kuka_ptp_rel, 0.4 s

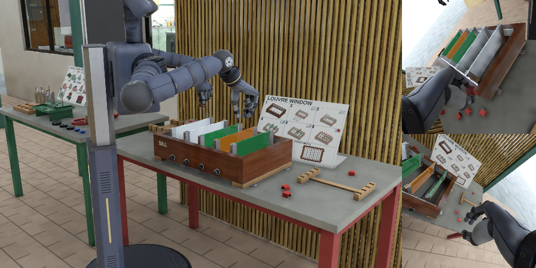R joints 102 115 -86 131 96 -68 0, 340 -420 331, 0 0 -100, 96 30 0, 20, tips 16 29 124, 24 64 126, 6 65 125, -10 40 66, -21 39 59. L joints 88 75 -99 99 124 -66 -76, 447 326 209, 0 1 -100, -2 100 1, 6, tips 15 -33 124, 15 -64 125, 7 -45 63, -10 -43 56, -22 -41 51. Torso joints 725. Base. Camera -256 -1725 683, 31 91 -28, 95 -32 -1

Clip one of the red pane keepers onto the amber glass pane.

R: PTP_REL {A1 0.03, A2 -0.03, A3 0.07, A4 -0.05, A5 0.07, A6 -0.08, A7 -0.01}
R: GRIP(20.3)
L: PTP_REL {A1 1.80, A2 -3.90, A3 -2.14, A4 14.24, A5 -9.88, A6 12.45, A7 23.05}
L: GRIP(0.0)
